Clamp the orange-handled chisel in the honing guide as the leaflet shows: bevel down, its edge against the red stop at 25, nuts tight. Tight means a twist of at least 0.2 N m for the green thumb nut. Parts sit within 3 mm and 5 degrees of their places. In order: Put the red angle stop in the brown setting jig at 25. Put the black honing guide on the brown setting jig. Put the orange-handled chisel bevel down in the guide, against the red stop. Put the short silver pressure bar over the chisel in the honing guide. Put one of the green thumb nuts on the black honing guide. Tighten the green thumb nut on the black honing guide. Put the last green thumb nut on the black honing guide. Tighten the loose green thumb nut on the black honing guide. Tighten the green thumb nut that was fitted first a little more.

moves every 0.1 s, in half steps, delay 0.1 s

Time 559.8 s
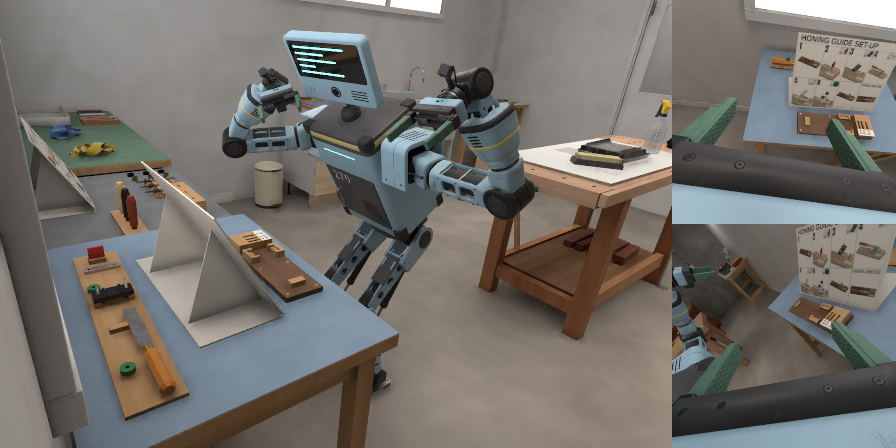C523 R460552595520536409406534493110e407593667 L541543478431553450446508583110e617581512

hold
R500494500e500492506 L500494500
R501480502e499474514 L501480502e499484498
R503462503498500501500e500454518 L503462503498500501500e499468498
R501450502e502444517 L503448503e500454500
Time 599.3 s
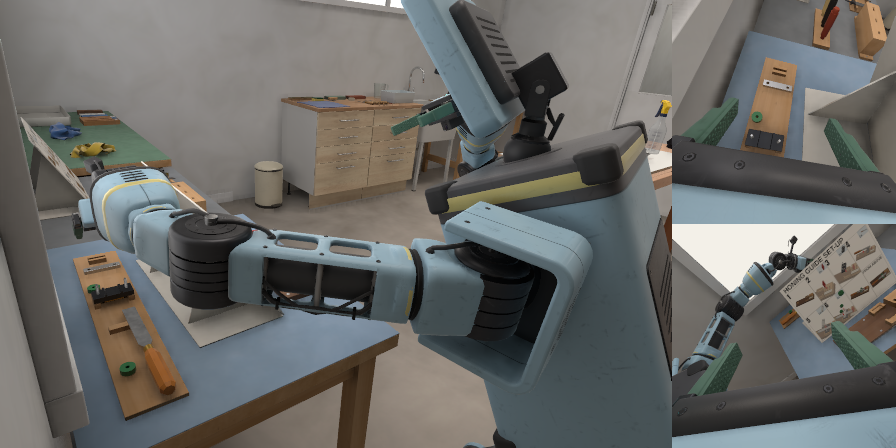C523 R539534474416536459471534589110e606572542 L387600455454564561580500560106e467563366

L491594491500502500500
L492576493
L494554494500500500500
L496526497
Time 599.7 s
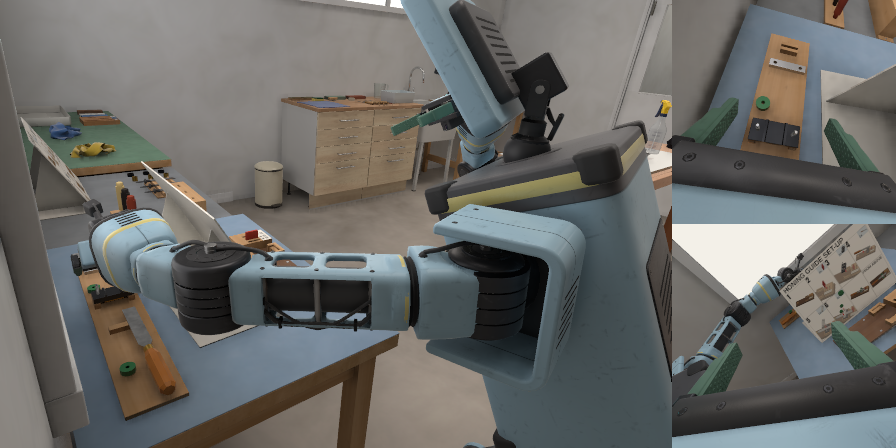C523 R539534474416536459471534589110e606572542 L386616453455564562581500559106e467570368

L499508498
hold
hold
L500518500500500500490
L500532500500500500488
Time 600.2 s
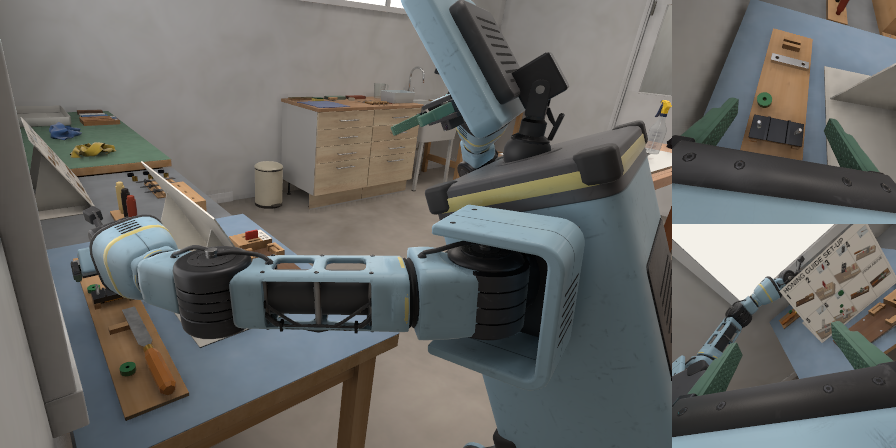C523 R539534474416536459471534589110e606572542 L385618453455564562581500559106e468573368

L502538499
L500532500
L500530500
L500526500
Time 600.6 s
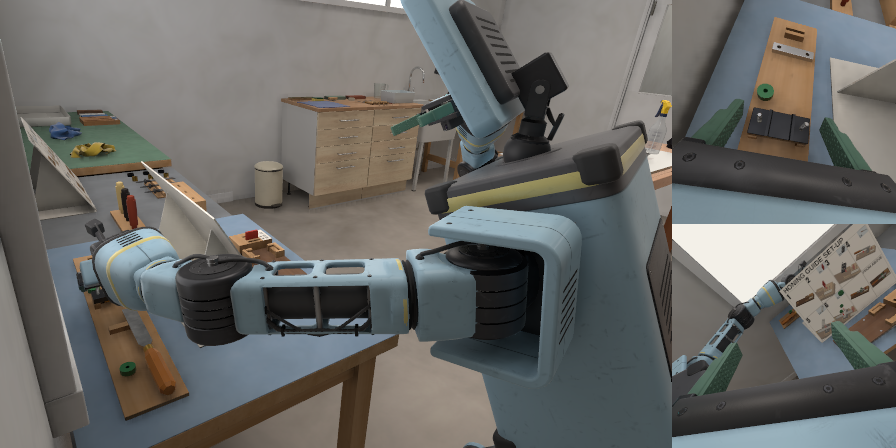C523 R539534474416536459471534589110e606572542 L386625453455564562581500559094e468576369

L499516498
L500506500
hold
L500500500500500500460
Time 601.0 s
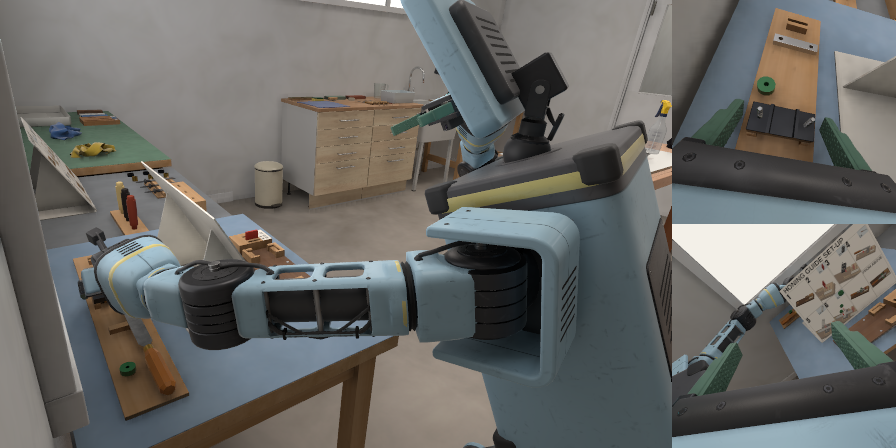C523 R539534474416536459471534589110e606572542 L385629453455564562581500559094e469578370

L500500500500500500460
L500500500500500500460
L500500500500500500490
L500500500500500500490
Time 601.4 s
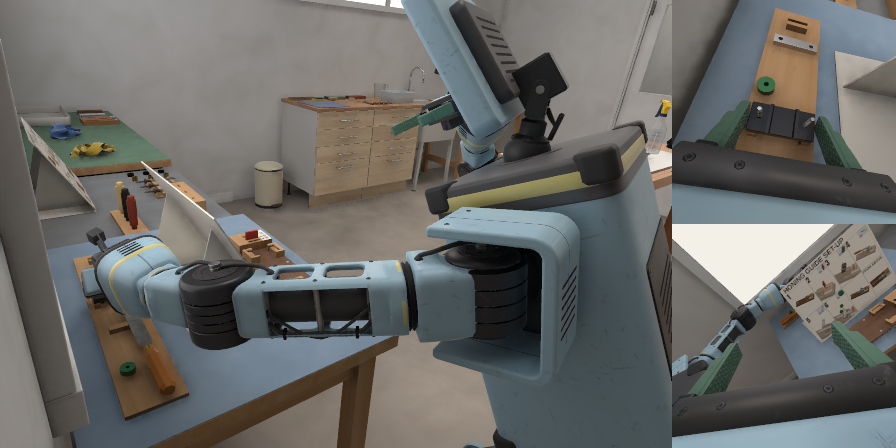C523 R539534474416536459471534589110e606572542 L385629453455564562581500559079e469578370

L500500500500500500490
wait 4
L500478500
L501452502
L502424504
L505410504
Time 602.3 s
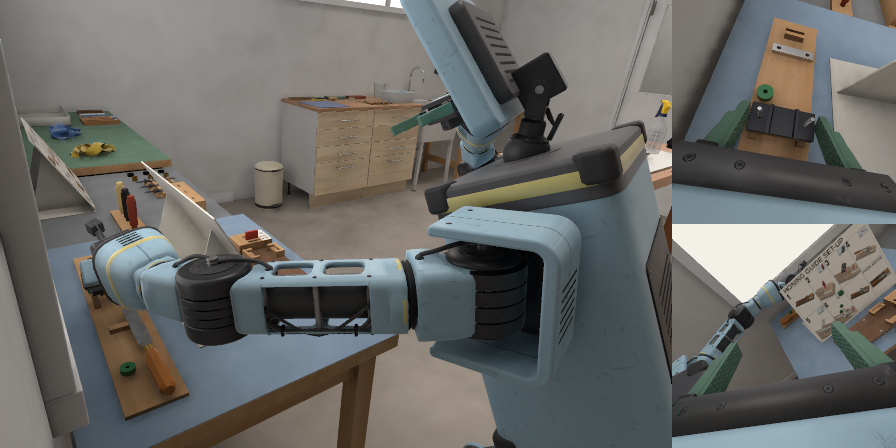C523 R539534474416536459471534589110e606572542 L386620453455564562581500559079e468573368

L504398507
L504394507e497442495
L504392507
L505390509
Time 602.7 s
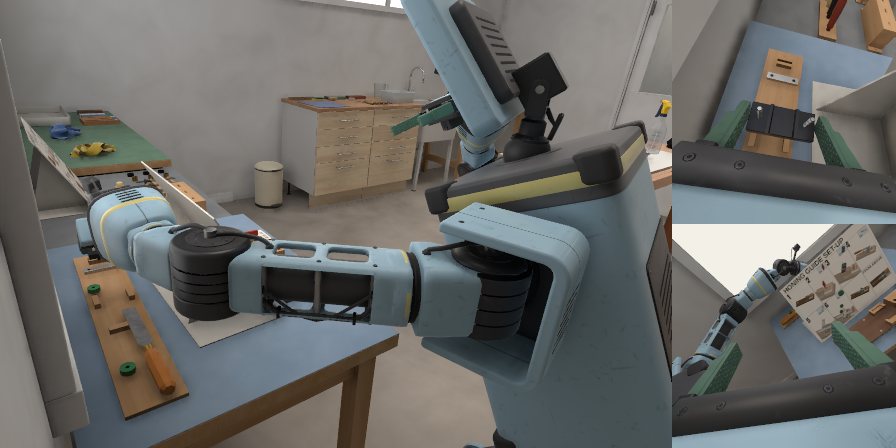C523 R539534474416536459471534589110e606572542 L386600454454564562581500559079e467565367

L506390511
L505390509
L505392509
L507390512
